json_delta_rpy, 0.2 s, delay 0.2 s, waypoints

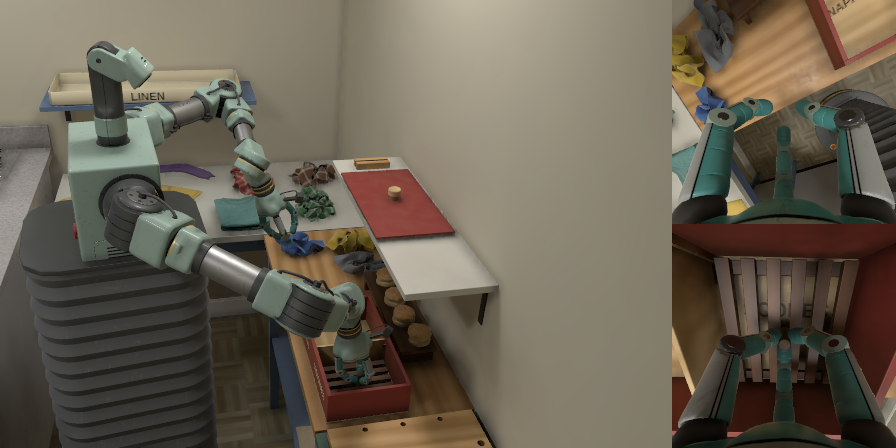R 521 -251 48, 21 -1 -98, -57 -82 -11, 8, tips 0 -12 146, 12 7 146, -9 5 146. L 449 160 231, 37 -4 -93, -11 -99 0, 32, tips 0 24 146, 21 -12 146, -20 -12 146. Base. Camera 18 -1380 1156, 31 82 -49, 94 -33 4

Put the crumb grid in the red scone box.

{"right": {"position": {"x": 0.2, "y": -0.3, "z": -0.4}, "grip": 0.10, "thumb": {"thumb_x": 0.0, "thumb_y": -4.2, "thumb_z": 0.0}, "index": {"index_x": 3.4, "index_y": 2.0, "index_z": -0.1}, "middle": {"middle_x": -3.4, "middle_y": 2.0, "middle_z": 0.0}}, "left": {"position": {"x": 0.0, "y": 0.2, "z": 0.0}, "thumb": {"thumb_x": 0.0, "thumb_y": -0.1, "thumb_z": -0.4}, "index": {"index_x": 0.1, "index_y": 0.0, "index_z": 0.0}, "middle": {"middle_x": -0.3, "middle_y": -0.1, "middle_z": 0.1}}}
